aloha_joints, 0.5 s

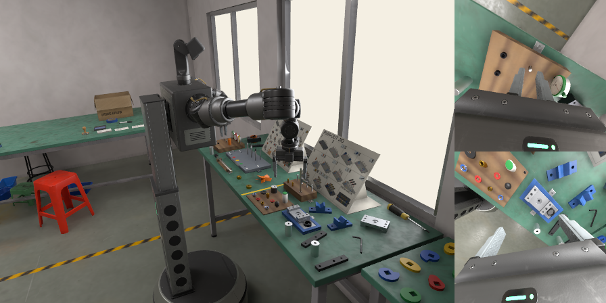R joints 123 66 -134 131 -72 1 -86, 367 -426 218, 0 0 -100, 82 -57 0, 110. L joints 87 68 -119 68 -59 11 18, 439 655 79, 0 0 -100, 97 26 0, 24. Torso joints 814. Base. Camera -257 -1482 810, 30 88 -36, 94 -34 -7
[1.516, 1.183, -2.083, 1.182, -1.038, 0.185, 0.320, 0.22, 2.145, 1.160, -2.333, 2.278, -1.260, 0.022, -1.496, 1.00, 0.814, 0.000, 0.000, 0.000]

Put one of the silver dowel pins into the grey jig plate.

[1.429, 1.149, -2.078, 1.133, -0.962, 0.202, 0.327, 0.22, 2.145, 1.161, -2.333, 2.278, -1.260, 0.022, -1.496, 1.00, 0.814, 0.000, 0.000, 0.000]
